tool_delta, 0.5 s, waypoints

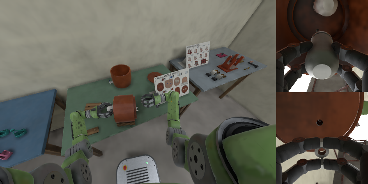R 28 599 406, -99 10 -13, 9 -34 -94, 0, tips 19 -7 130, 18 7 130, -18 7 130, -18 -8 130. L -210 639 362, 97 -3 24, -24 0 97, 26, tips 18 21 145, 18 -21 145, -18 -22 145, -18 22 145. Base. Head -10 50. Camera 796, 0 77 64, 100 0 0

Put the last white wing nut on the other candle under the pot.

R501501499500500500500t500517487i500473478m500472473r500529472 L501500582516502500485t499471487i504542475m504544472r504457474 B500500500
